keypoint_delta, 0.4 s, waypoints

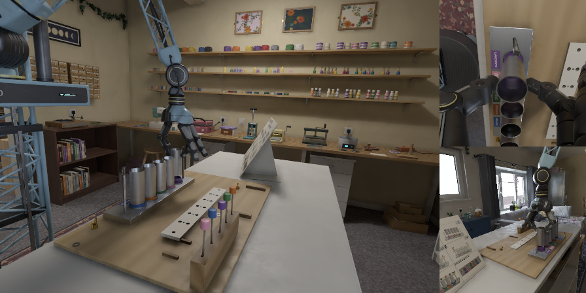R -155 212 878, 1 100 0, 93 -1 -36, 37, tips 0 -32 175, 30 105 172, 0 28 177, -30 98 176. Base. Camera 369, 1 21 98, 100 -5 0

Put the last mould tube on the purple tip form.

R500508499514499495486499506t500514496i500504497m500479493r500500500 B500500500
